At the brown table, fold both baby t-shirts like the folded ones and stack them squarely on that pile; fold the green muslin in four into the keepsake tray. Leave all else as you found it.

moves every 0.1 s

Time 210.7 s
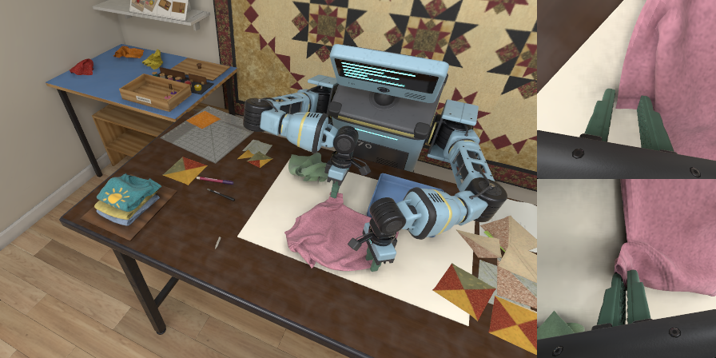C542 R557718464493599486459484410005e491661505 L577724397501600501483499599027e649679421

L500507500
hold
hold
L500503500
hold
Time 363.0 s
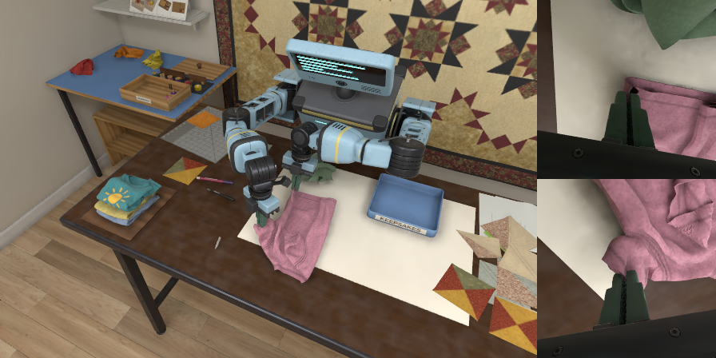C542 R494715428500600496565497424003e472670503 L523719472489599487591505459003e596657442

R487510508501510500500 L495503502
R489511507501509500500 L496503502500500499500
R489510507501509499500 L497504502500500499500
R491510506501507499500 L497504502
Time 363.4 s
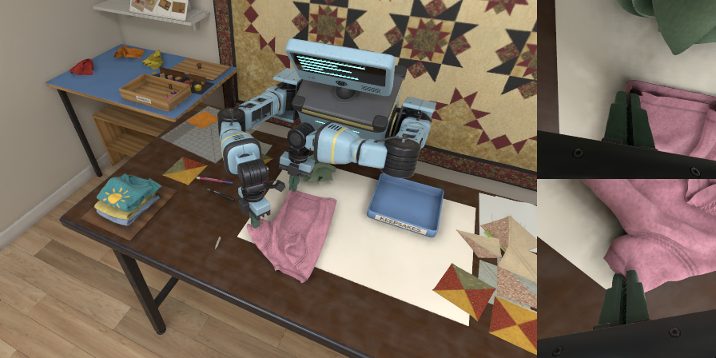C542 R489719432500600497554498416003e468672506 L521721473491599488591504460003e593658443

R492508505501506500500 L497503501501500499500
R496504503
hold
R500500500 L500500501
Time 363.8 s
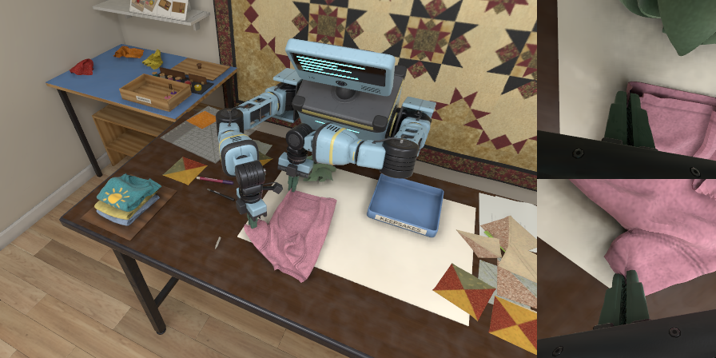C542 R487721433500600498550498414003e466673507 L520721473491599488591503460003e592659444

hold
hold
hold
R500500499
hold
